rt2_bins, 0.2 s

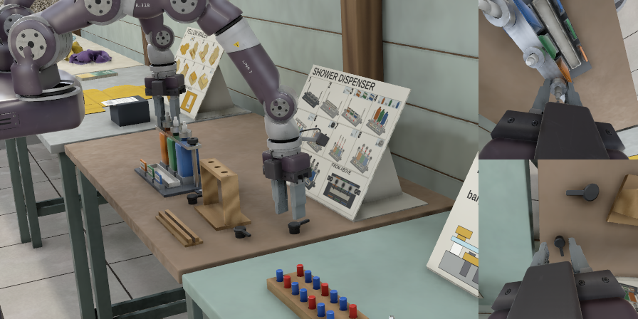R 480 -418 54, 2 0 -100, -28 96 -1, 42. L 414 163 138, 0 0 -100, -73 69 0, 31. Base. Camera -170 -1814 615, 35 89 -28, 92 -38 -7

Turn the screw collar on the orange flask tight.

0 128 128 128 128 128 128 142 128 128 128 128 128 109 129 128 128 128
